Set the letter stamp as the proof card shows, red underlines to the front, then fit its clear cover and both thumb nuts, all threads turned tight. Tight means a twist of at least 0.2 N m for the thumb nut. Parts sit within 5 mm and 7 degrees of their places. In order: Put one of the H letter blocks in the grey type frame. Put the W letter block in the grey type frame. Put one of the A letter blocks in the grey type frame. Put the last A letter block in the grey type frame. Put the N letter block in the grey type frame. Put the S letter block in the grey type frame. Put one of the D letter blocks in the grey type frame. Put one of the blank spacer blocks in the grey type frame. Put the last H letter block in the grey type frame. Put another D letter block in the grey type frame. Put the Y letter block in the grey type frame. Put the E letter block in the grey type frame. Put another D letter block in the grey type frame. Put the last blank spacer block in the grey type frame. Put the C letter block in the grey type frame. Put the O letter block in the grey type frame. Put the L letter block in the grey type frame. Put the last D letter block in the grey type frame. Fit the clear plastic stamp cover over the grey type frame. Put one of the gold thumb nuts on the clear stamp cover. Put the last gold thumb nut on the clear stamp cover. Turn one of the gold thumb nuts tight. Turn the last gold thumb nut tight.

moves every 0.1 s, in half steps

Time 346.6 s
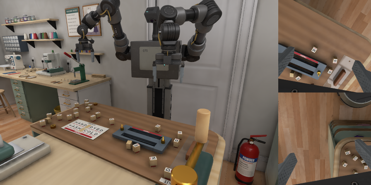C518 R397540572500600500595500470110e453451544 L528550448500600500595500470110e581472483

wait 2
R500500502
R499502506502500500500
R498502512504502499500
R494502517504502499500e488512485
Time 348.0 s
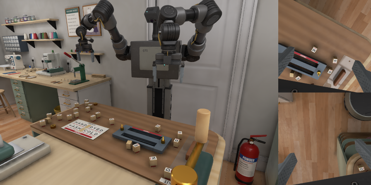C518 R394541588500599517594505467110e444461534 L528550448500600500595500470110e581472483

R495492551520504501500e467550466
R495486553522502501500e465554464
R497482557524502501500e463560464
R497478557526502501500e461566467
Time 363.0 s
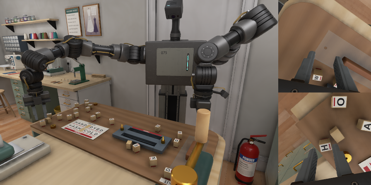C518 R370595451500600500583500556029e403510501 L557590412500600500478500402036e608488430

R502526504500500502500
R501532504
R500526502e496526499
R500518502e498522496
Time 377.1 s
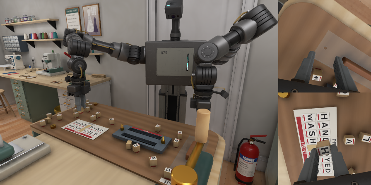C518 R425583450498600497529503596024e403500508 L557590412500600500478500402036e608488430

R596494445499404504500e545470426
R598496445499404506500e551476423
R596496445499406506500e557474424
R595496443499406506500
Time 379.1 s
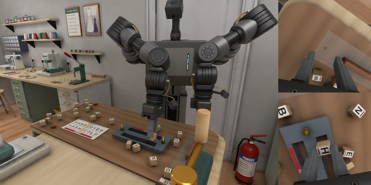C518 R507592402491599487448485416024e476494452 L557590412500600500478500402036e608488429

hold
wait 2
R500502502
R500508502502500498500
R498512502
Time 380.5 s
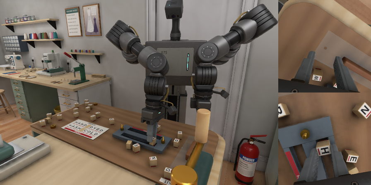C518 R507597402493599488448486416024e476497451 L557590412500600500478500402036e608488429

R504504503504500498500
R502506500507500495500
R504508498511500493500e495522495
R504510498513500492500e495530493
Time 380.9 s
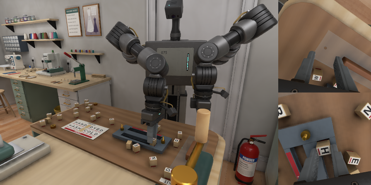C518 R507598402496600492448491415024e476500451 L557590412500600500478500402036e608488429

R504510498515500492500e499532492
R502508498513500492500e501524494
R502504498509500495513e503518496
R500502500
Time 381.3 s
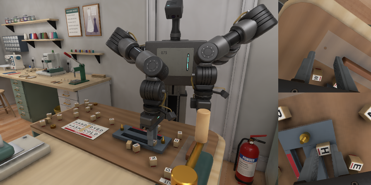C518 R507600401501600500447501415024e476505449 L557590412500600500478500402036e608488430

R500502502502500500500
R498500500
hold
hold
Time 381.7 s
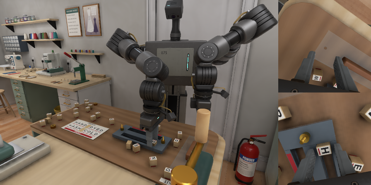C518 R507600401501600502447502415037e476505449 L557590412500600500478500402036e608488430

hold
R494484503500502500500 L482504504
R485466510500504500500 L461508509
R457448524498508500500 L432516517
R427446540498512498500 L416522521
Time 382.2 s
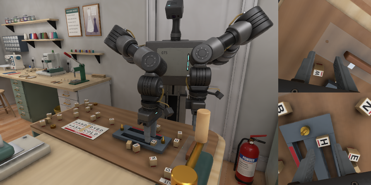C518 R504594403501600501445502416037e471501451 L550591414500600500478500402036e602490429

R398458556498518498500 L424524520
R381476564498522498500 L447518513
R380488568498524500500e377478562 L476510505
R380492568498524500500e384484569
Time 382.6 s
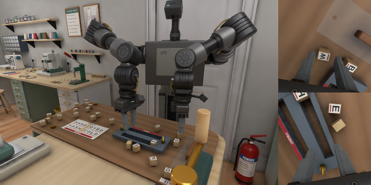C518 R481588415502600499434500425037e446494462 L539595416501600500478500402036e592495430

R382494568498524500500e389490577
R378494568498524498500e392498583 L502500502
R378498568498522498500e392516589
R378498566498522498500e399526594
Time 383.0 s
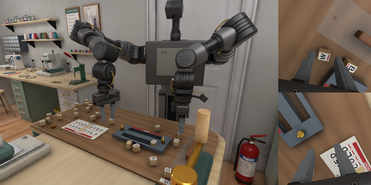C518 R457587429502600496422499437037e424494479 L539595417500600500478500402036e592495430

R376502569498524500500
R379500566498524500500
R380502568498524500500
R378502568498522498500
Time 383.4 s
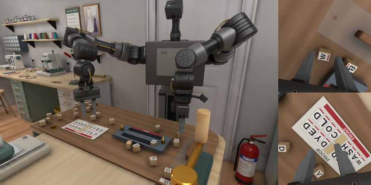C518 R432587443502600494413499451037e407500500 L539595417500600500478500402036e592495430

R380504568498522498500
R379506566498524498500e458530598
R379510566498524500500e467530591
R381510564498522500500
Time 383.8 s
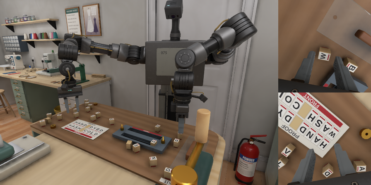C518 R407589456503600491406500466037e397506521 L539595417500600500478500402036e592495430

R391520561498520498500
R404530553498518498500
R430532537500514500500
R456524522500508502500
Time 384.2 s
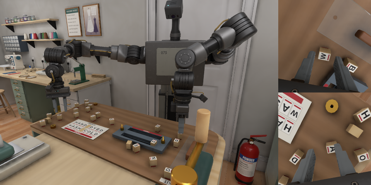C518 R388594468503599490402501478037e394514533 L539595417500600500478500402036e592495430

R481512509500504502500
hold
hold
hold
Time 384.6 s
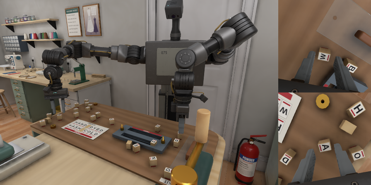C518 R385596469502599490402500480037e394515534 L539595417500600500478500402036e592495430

hold
L500512500
L500522500500498500500
L500526502
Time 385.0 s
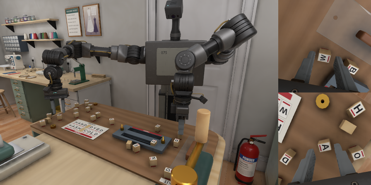C518 R385596469502599490402500480037e394515534 L539598417500600500478500402036e591496429

L500522500
L500514500
L500506500500500500485
hold
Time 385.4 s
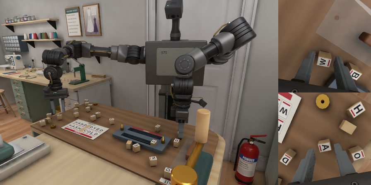C518 R385596469502599490402500480037e394515534 L539601417500600500479500402036e591499429

hold
hold
hold
hold
L500498500500500500496
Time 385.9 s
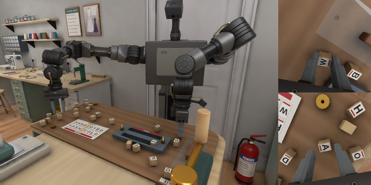C518 R385596469502599490402500480037e394515534 L539601417500600500479500402024e591499429

L500484500e501484506
L500466500500502500500e503470510
L498442500500512502500e506454515
L494428501500526502500
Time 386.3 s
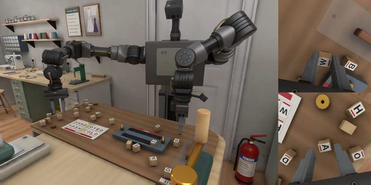C518 R385596469502599490402500480037e394515534 L538592416500600500474500404024e591493431

L488436500498550500500
L484460498496572501500
L479482495496588501500
L477494495496594501500e472478520
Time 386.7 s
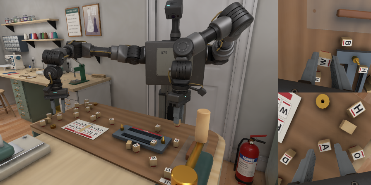C518 R385596469502599490402500480037e394515534 L535585416499600498429498430024e589485435

L477498495494596499500e472484518
L477498497494596499500e479494511
L477498495494596499500e484504504
L475500495494596499500e486504504
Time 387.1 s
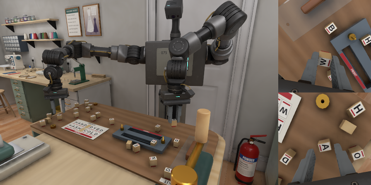C518 R385596469502599490402500480037e394515534 L530585415498600495401497490024e584484437

L475500495494596499500e488508502
L477500495492596497500e488506502
L477500497492596497500e486506502
L477500497491596495500e486508502
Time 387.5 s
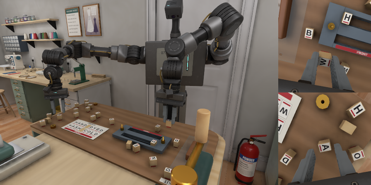C518 R385596469502599490402500480037e394515534 L525585414495600492416500555024e582485438

L477500497491596495500e486508502
L477500495491598493500e486510502
L477500495491596493500e484508502
L477502497491596493500e486512500
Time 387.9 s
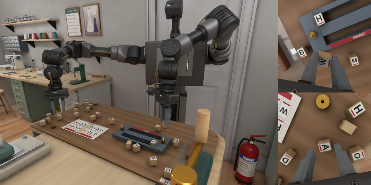C518 R385596469502599490402500480037e394515534 L520585413494599490469508595024e578487438

L475502495491596493500e486512500
L477506495489594491500e486516500
L479518495489586491500e486522498
L482532498491576493500e487532492
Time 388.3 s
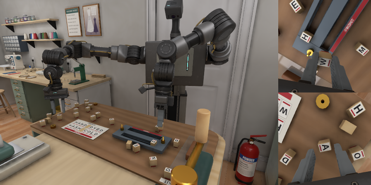C518 R385596469502599490402500480037e394515534 L515587413493599487532515594024e575490438

L488532498495556495500e489530491
L494524499496534497500
L498514498498516498500
hold
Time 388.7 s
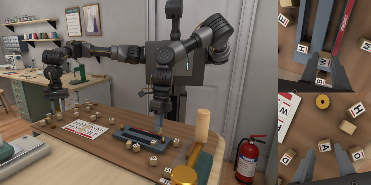C518 R385596469502599490402500480037e394515534 L514592412492599487552516584024e574494437

L500500502500502500500
hold
hold
R500502500 L502502500
R500506500 L500506500
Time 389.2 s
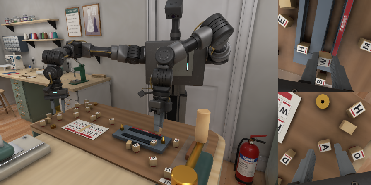C518 R385596469502599490402500480037e394515534 L514592412492599487552516584024e574494437

R500510500 L500510500502500500500
R500510498 L500512500e499518494
R500510498 L500512500e503520492
R502510498 L500512500e501520492
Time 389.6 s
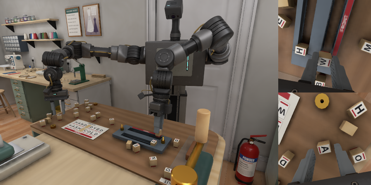C518 R385598468502599490402500480037e394516534 L514594412492599488552515584024e574497436

R502510500 L500512500
R500510500 L500512500
R500510500 L502510502
R500508500 L502506504
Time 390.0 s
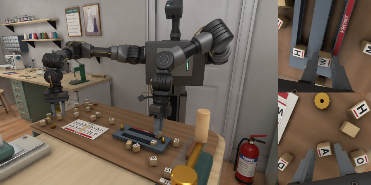C518 R385600468502599490402500480037e394516533 L514597412492599487552515584024e573500435

L504504503
L502506502504500498500
R500500500500502500484 L502508498507500495500
R500500500 L502510498513500492500
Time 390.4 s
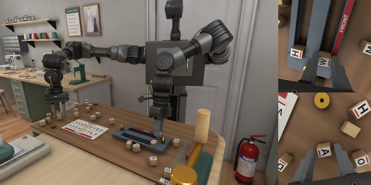C518 R385601468502599490402500480034e394516533 L514598412493599490552512584024e573501435

R500500500500500500500 L503508496515502490500
L501508496515500490500e475526507
L501506496511500493500e480526505
R502500500500500500496 L500504498507500495513
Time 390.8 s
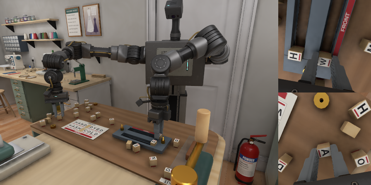C518 R385601468502599490402500480024e394516533 L514600412500600500553500585024e568505437

hold
hold
L502500500
hold
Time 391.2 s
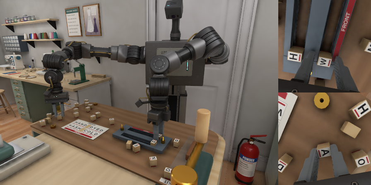C518 R385601468502599490402500480024e394516533 L515600412501600501553499585037e567506437

hold
hold
hold
R500484502 L500488500500500500504
R502468500 L502474502
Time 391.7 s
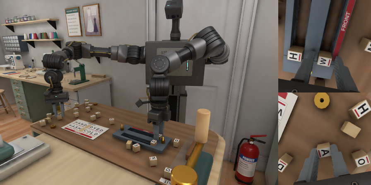C518 R385600468502599490402500480024e394516533 L515599412501600501553499585037e567506437

R511442494500498500500 L514456512
R526426486500494500500 L531448524
R557428470498490502500 L556458543
R583448457498484502500 L576476559
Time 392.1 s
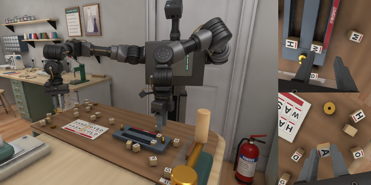C518 R390587466502599489403500477024e394512533 L520590416501600500553499585037e575497436

R604470444498480502500 L590490571
R611484439498478502500 L590496573
R617492436496478502500 L583500568
R617492436496476502500e528462422 L568502556
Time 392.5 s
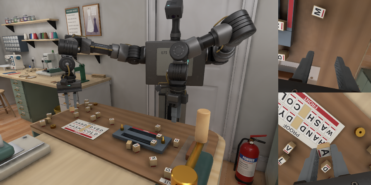C518 R412583453501599488407497463024e398506520 L538589430500600500553500585041e593492431

R617494436496476502500e535462415 L548502540
R619496436496476502500e543464410 L532504526
R617498436496478502500 L516502512
R617498436498478502500
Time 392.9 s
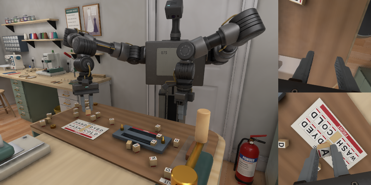C518 R436582441501599486415493448024e406499502 L545590436500600501553499585041e599491430

R617500436498478502500
R615500439496476502500
R617500436496476502500e577484411
R617502436496478502500e585486412
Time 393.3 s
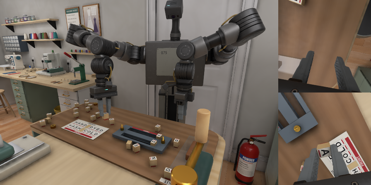C518 R459582428501599485425491435024e420495482 L545589436501600501553499585041e599491430

R617504436496478502500e592488417
R617506436497478504500e597496421
R617510438497476504500e601504426
R615514439497476504500e604512432 L500500500
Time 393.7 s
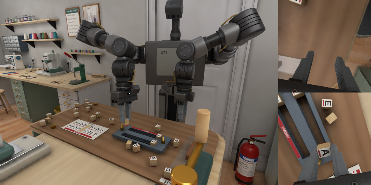C518 R483583415501599483436488424024e440494465 L545589436501600501553499585041e599491430

R604528444496480502500e597518443
R587538452496484502500e585526453
R560536466496488502500
R538526479
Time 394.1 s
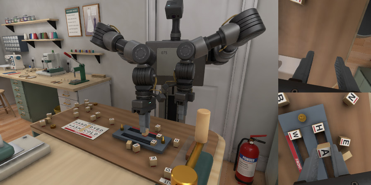C518 R501590405500598482446485417024e458499455 L545589436501600501553499585041e599491430

R515514492498496500500
R504504498
hold
hold
